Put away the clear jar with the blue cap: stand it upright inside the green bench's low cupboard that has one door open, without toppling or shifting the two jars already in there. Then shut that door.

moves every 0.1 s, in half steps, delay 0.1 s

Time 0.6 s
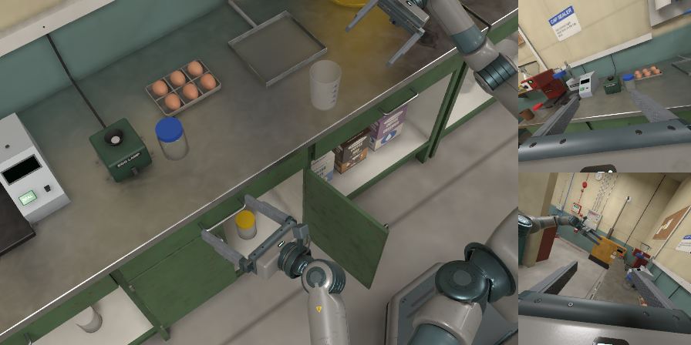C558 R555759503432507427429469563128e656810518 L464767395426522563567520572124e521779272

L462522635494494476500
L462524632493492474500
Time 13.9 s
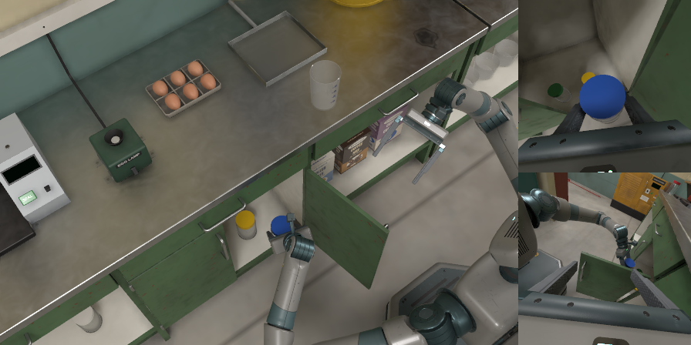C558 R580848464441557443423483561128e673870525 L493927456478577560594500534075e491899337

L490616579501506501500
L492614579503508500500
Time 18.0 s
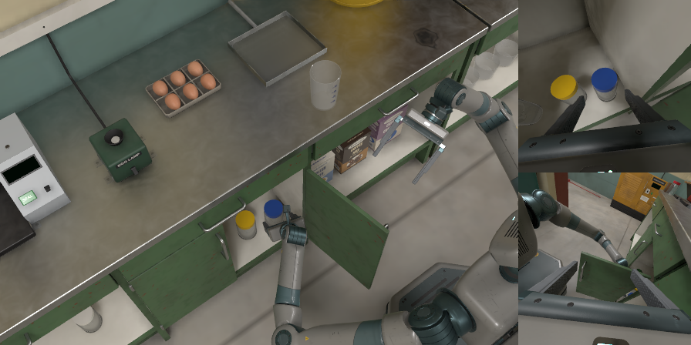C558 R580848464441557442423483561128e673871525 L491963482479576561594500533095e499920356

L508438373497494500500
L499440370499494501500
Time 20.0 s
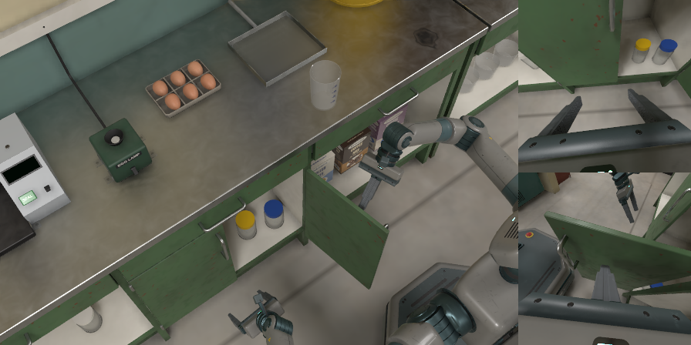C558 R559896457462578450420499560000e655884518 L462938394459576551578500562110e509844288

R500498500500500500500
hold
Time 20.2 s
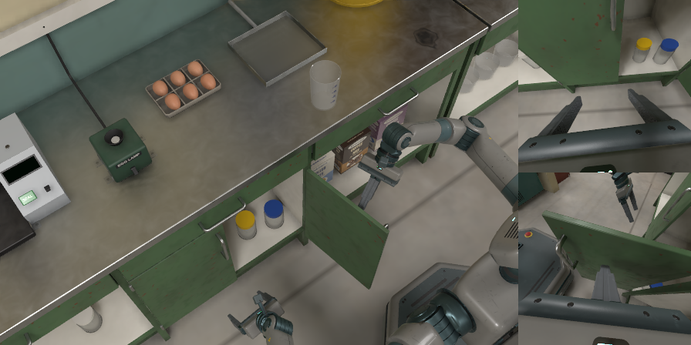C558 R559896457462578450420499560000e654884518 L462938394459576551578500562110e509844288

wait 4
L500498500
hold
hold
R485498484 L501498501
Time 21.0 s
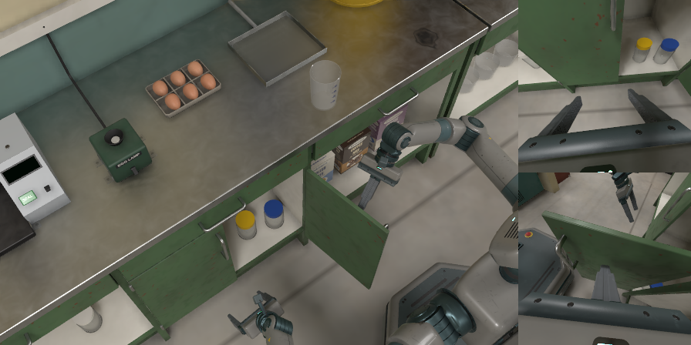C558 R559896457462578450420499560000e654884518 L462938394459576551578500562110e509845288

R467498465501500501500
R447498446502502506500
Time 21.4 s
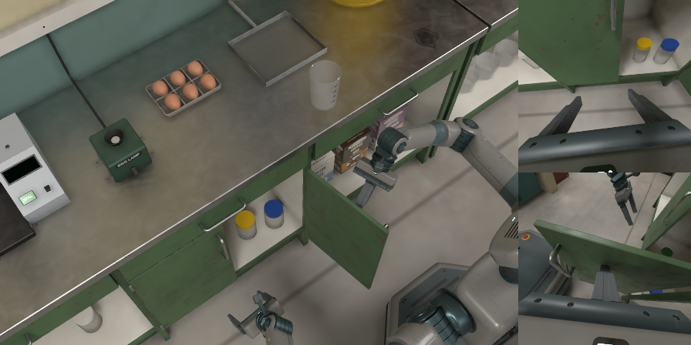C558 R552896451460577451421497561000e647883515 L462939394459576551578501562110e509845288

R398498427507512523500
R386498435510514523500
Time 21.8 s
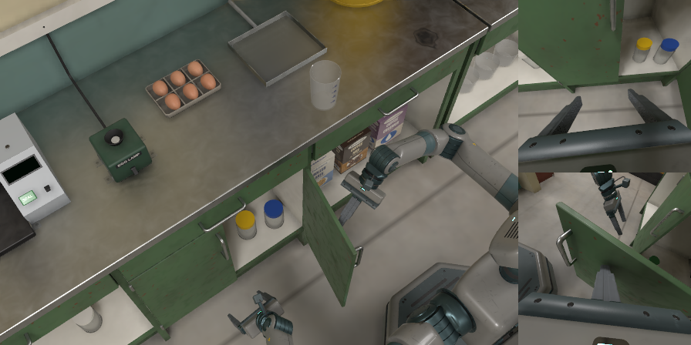C558 R538896441449575457425486565000e638883511 L462939394459576551578500562110e509845288

R366498475516522524500
R364498492517526522500e418512434
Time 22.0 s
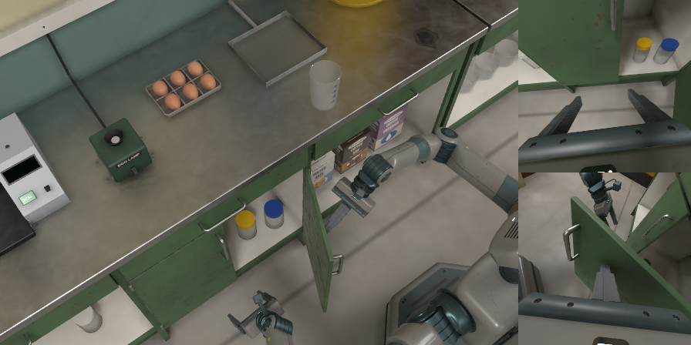C558 R527896438442573463430479568000e632882507 L462939394459576551578501562110e509845288

R363498509519528521500e415530423
R365498526521532521500e417542416
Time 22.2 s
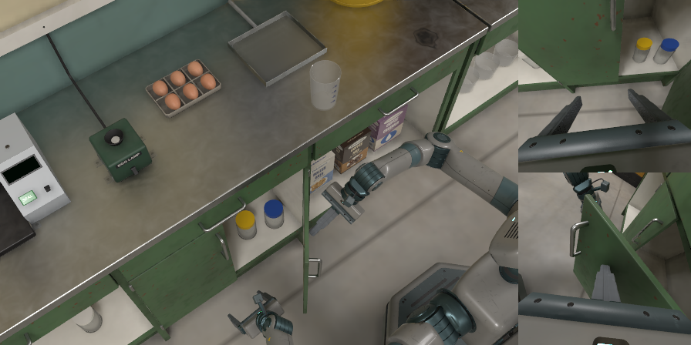C558 R516896437436571470436472572000e625882502 L462939394459576551578501562110e509845288

R367498540523534520500e422536415
R378498552525536516500e431526419
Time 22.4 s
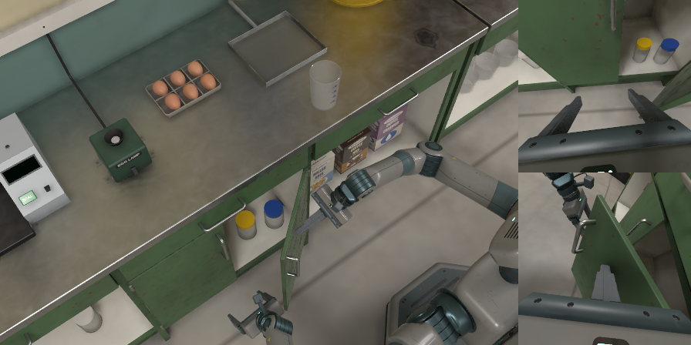C558 R505896439430569479443465575000e619885496 L462939394459576551578501562110e509845288

R391498561523536514500e438518424
R411498563522534510500e449510433
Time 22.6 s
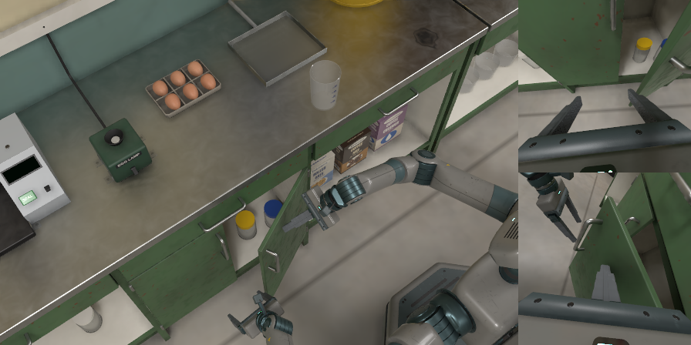C558 R495896443426567490452458577000e613887489 L462939394459576551578501562110e509845288

R430498560521530508500e460510442
R449498551517524507500e469506456
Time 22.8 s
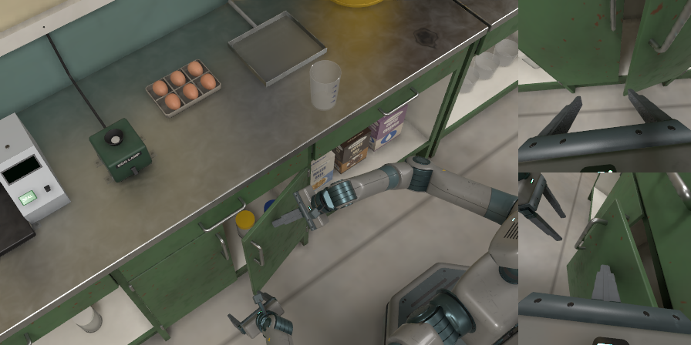C558 R487896449424565503462451579000e607888481 L462939394459576551578501562110e509845288

R463500543512520505500e477506465
R475498533508514503500e480504472
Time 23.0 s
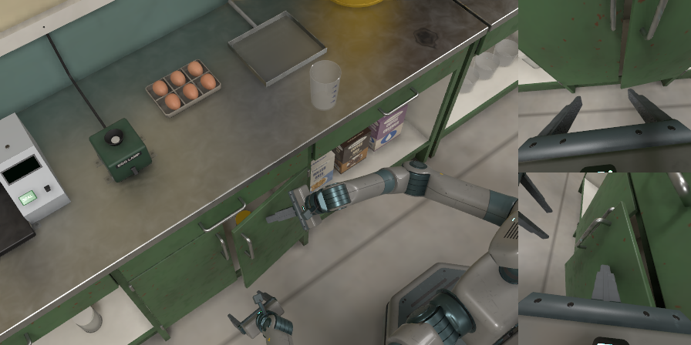C558 R483896452423564510467448579000e605889478 L462939394459576551578500562110e509845288

R483498523507512502500
R489498515
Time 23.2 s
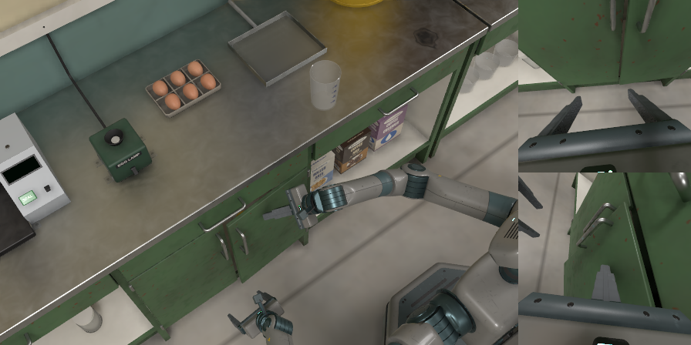C558 R482896454424563513469447579000e604889477 L462938394459576551578501562110e509845288

hold
hold
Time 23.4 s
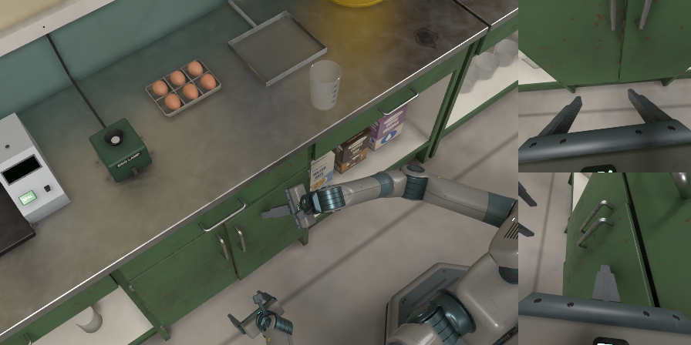C558 R481896455424563516471445579000e603889476 L462939394459576551578500562110e509845288

hold
R503496500
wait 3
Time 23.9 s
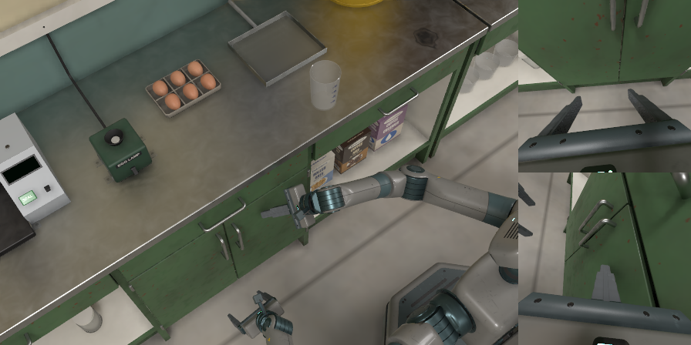C558 R480896456424563516472445579000e603889476 L462939394459576551578500562110e509845288

R500496500
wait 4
R519490486e500514494
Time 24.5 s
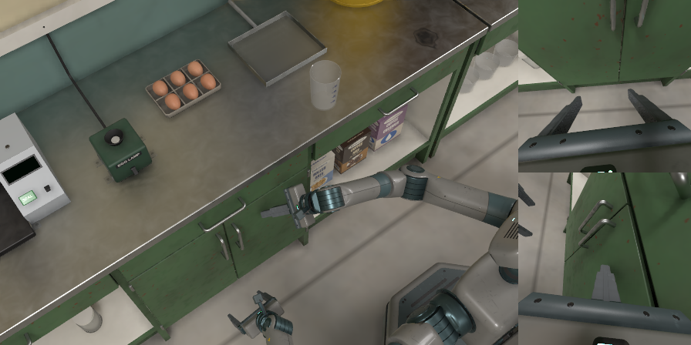C558 R480896456424563516472445579000e603888476 L462939394459576551578500562110e509845288

R536484471500500500512e502530490
R560474453e501548480
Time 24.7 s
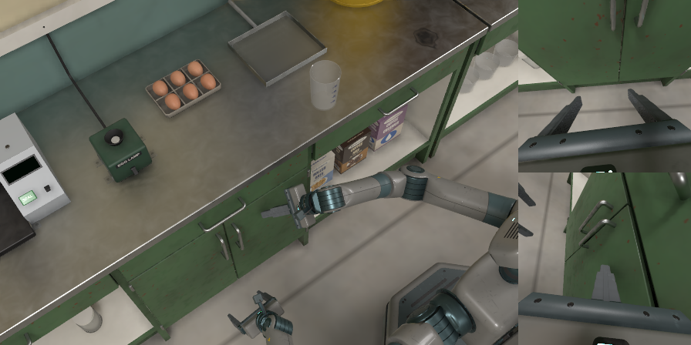C558 R482895454424563516471445579000e603890475 L462939394459576551578500562110e509845288

R572468442500500500540e499550474
R577466439500500500540e496550469
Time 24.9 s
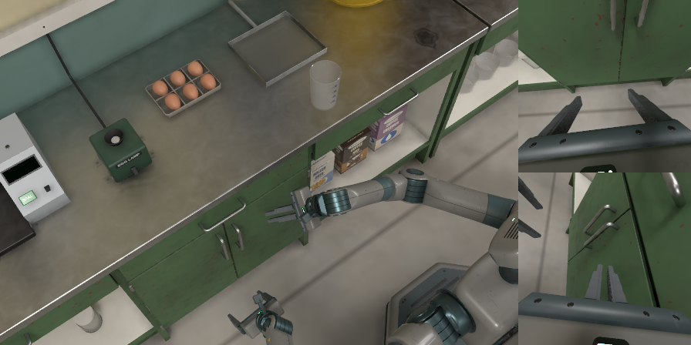C558 R486894451424563516471445579027e603892475 L462939394459576551578500562110e509845288

R576468441500500500540e494544466
R566472447500500500540e494538466
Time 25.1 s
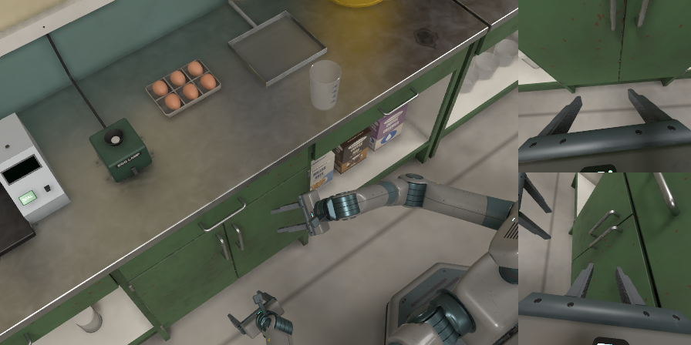C558 R492891446423562516471445579067e603896473 L462939394459576551578500562110e509845288

R555476457500502500530e492526470
R537484472e494516478
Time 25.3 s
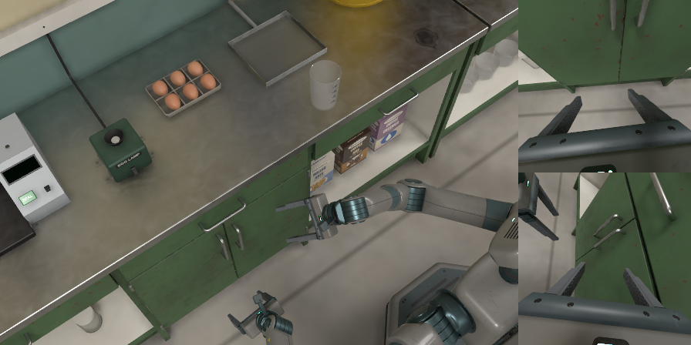C558 R498889441423562516471445579110e603901469 L462938394459576551578500562110e509845288

Re497508487
hold
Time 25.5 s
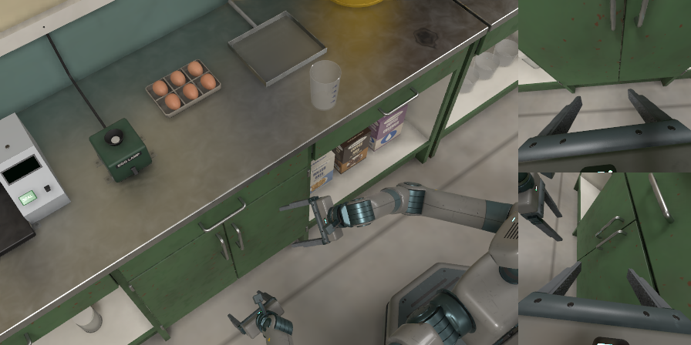C558 R501888439423562516472445579110e602902468 L462939394459576551578500562110e509845288

R503496497
hold
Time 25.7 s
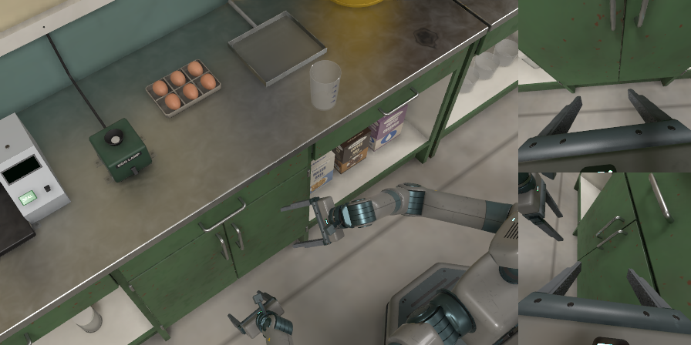C558 R501888439424562516472445579110e602902467 L462939394459576551578500562110e509845288

hold
hold
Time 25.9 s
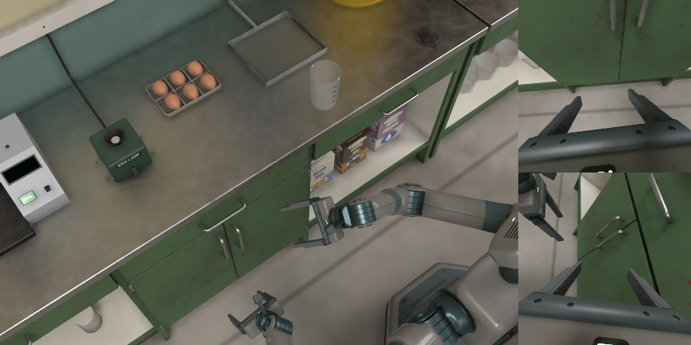C558 R501888439424562516472445579110e602902467 L462939394459576551578500562110e509845288

hold
hold
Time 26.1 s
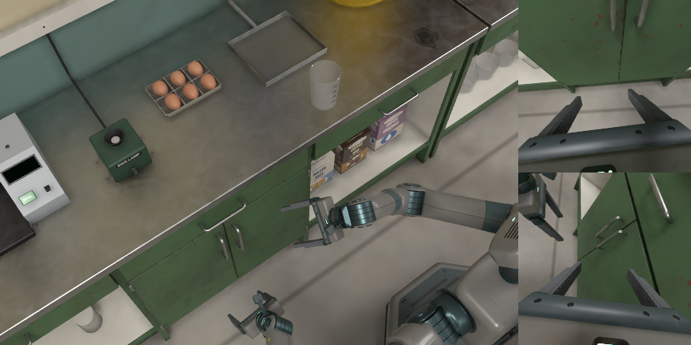C558 R501888439424563516472445579110e602902467 L462939394459576551578500562110e509845288

hold
hold
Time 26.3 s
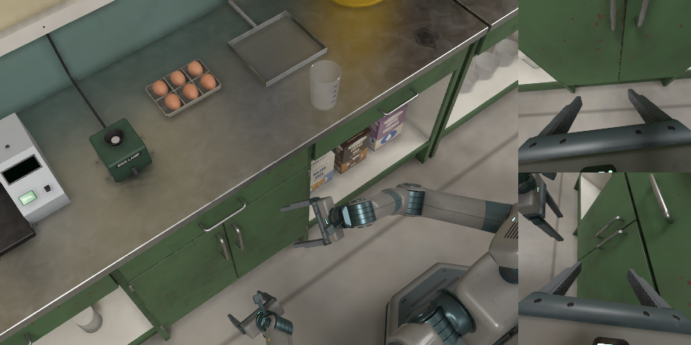C558 R501888439424563516472445579110e602902467 L462939394459576551578500562110e509845288

done
